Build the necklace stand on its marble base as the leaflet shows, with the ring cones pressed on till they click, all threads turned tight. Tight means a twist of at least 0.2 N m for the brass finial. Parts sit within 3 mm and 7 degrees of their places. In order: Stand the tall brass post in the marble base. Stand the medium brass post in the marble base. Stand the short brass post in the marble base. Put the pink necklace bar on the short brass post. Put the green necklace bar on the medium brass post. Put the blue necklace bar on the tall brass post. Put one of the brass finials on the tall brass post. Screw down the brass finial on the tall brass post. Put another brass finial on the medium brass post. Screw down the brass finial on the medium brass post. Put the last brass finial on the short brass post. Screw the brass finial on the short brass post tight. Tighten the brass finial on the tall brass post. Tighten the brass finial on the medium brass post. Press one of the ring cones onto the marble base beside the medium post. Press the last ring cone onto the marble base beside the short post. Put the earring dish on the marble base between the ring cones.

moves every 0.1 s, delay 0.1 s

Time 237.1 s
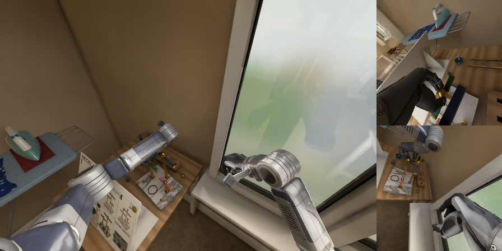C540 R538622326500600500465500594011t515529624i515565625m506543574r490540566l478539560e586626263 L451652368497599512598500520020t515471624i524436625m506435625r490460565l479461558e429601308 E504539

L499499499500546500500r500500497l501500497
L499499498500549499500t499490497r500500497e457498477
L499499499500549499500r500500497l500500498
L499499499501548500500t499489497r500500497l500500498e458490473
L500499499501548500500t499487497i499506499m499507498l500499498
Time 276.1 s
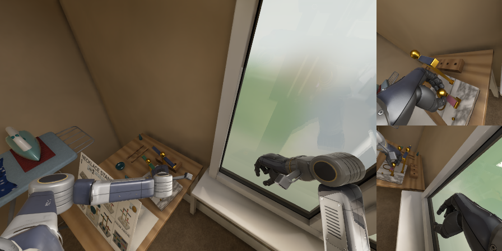C540 R568619324500600500465500594011t515529624i515565625m506543574r490540566l478539560e591626252 L472665348494599509517510402018t516471624i524438625m506437626r490459557l478459552e406595299 E504539

L499499499500549500500i499508497r500499499e475450497
L499499500500541499500t500489497i500505498m500506497
L499499500500522499500t500498500i500501500m500501500l500501500
Lt500501500i500498500m500499500r500501501
L501499501500501499500t500502500i499497500m500498500
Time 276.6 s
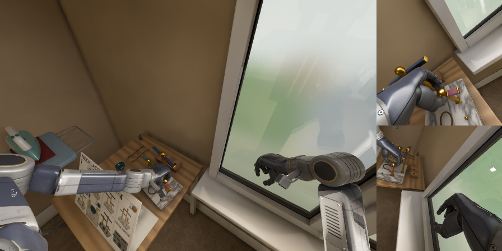C540 R568619324500600500465500594011t515529624i515565625m506543574r490540566l478539560e592626252 L472665348502599511446510416019t516471625i524437625m507437626r490458556l478458551e395574297 E504539

L501499501500493499500t500503500i499496500m500496500
L500499500500473500500t500504500i500495500m500494500r500500501l501500501e505528497
L500499499500457500500m500496500r500500503l501501503
L501499499500451500500t499501500r500501503e527552503
L501500500500450501500m500501499r500501507l500501506
